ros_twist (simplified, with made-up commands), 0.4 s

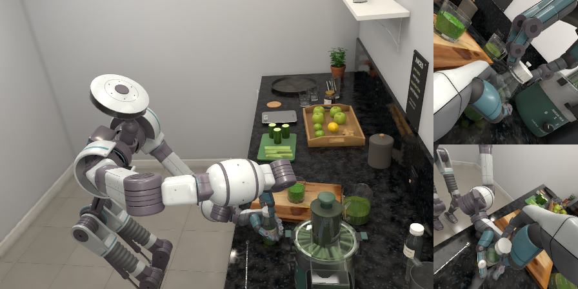R 737 -247 161, 0 0 -100, -34 94 0, 35, tips 15 28 153, 31 85 155, 6 82 155. L 766 -284 61, 59 -78 -22, -80 -60 1, 7, tips 21 -39 151, 31 -73 153, 6 -60 151. Camera 835 -1413 1091, -19 86 -48, 98 16 -11

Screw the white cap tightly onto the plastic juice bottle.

right_twist: {linear: {x: -0.004, y: -0.005, z: 0.040}, angular: {x: 0.00, y: 0.00, z: 0.00}}
right_gripper: {position: 0.056}
right_thumb: {thumb_x: 0.009, thumb_y: -0.026, thumb_z: 0.000}
right_index: {index_x: -0.001, index_y: 0.036, index_z: -0.003}
right_middle: {middle_x: 0.001, middle_y: 0.034, middle_z: 0.000}
left_twist: {linear: {x: -0.007, y: 0.010, z: 0.000}, angular: {x: 0.00, y: 0.00, z: 0.00}}
left_gripper: {position: 0.041}
left_thumb: {thumb_x: 0.001, thumb_y: 0.048, thumb_z: 0.005}
left_index: {index_x: -0.001, index_y: -0.053, index_z: 0.003}
left_middle: {middle_x: 0.000, middle_y: -0.058, middle_z: 0.006}
